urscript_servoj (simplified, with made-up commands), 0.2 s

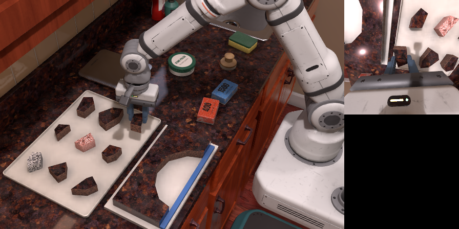R joints -23 28 107 0 45 -84, 534 197 93, 1 0 -100, 96 29 1, 30. Torso joints 556. Camera 41 919 996, 33 -62 -71, -87 -49 2
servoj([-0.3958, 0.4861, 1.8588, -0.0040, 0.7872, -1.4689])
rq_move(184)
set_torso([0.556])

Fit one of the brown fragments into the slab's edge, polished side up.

servoj([-0.4981, 0.4348, 1.9419, -0.0063, 0.7557, -1.2749])
rq_move(255)
